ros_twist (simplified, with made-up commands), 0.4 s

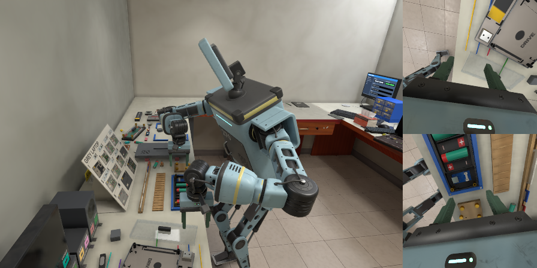R 368 -76 887, 1 0 -100, 96 -27 1, 72. L 443 379 906, -1 1 -100, 96 -28 -1, 70. Base. Camera 689 991 1530, -35 -85 -39, -93 37 4

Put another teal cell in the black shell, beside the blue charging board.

right_twist: {linear: {x: -0.029, y: -0.296, z: 0.001}, angular: {x: -0.01, y: -0.01, z: 0.00}}
right_gripper: {position: 0.072}
left_twist: {linear: {x: 0.000, y: 0.000, z: 0.000}, angular: {x: 0.00, y: 0.00, z: 0.00}}
left_gripper: {position: 0.071}
cmd_vel: {linear: {x: 0.000, y: 0.000}, angular: {z: 0.000}}
